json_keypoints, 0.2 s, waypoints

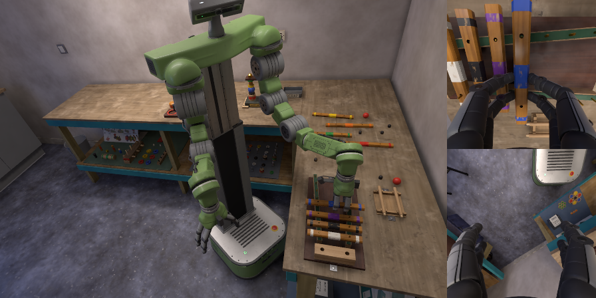R 387 -362 144, 0 0 -100, 0 100 0, 126, tips 18 -74 147, 18 74 147, -18 74 147, -18 -74 147. L 568 84 80, 0 0 -100, -58 82 0, 18, tips 18 16 147, 18 -18 146, -18 -17 146, -18 17 146. Base. Camera 906 -571 955, -68 39 -62, 60 79 -15
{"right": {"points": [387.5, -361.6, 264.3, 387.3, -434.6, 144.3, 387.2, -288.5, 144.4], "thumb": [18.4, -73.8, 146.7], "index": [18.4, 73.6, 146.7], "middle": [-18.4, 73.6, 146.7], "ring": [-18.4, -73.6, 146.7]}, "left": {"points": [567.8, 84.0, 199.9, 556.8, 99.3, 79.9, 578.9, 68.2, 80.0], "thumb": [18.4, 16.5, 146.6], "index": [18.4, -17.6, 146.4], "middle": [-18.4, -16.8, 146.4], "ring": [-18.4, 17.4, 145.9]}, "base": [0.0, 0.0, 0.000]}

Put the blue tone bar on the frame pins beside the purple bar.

{"right": {"points": [387.0, -361.5, 264.5, 387.0, -434.5, 144.5, 386.9, -288.4, 144.5]}, "left": {"points": [567.4, 84.1, 188.6, 560.6, 93.5, 68.6, 574.3, 74.2, 68.6], "thumb": [18.3, -0.5, 139.7], "index": [18.4, 6.2, 136.4], "middle": [-18.4, 5.3, 137.3], "ring": [-18.4, -5.4, 135.9]}, "base": [-0.1, 0.1, 0.001]}
